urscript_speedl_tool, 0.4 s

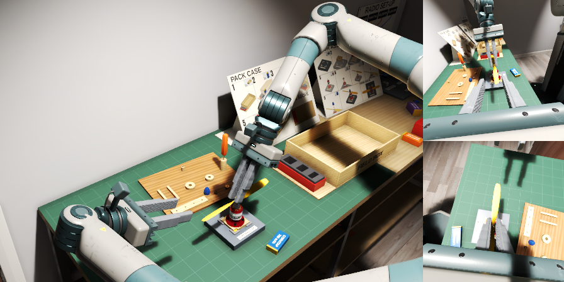R 99 712 803, -33 89 -32, -68 1 73, 12. L -46 651 680, 70 37 61, 66 0 -75, 45. Base. Camera 835, 3 56 83, 100 -5 0

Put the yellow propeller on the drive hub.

speedl(in_tool([-0.002, 0.001, 0.005, 0.00, 0.00, 0.00]), a=5) # right
rq_move(239) # right
speedl(in_tool([0.000, 0.000, 0.000, 0.00, 0.00, 0.00]), a=5) # left
rq_move(166) # left
set_base([0.000, 0.000, 0.000])
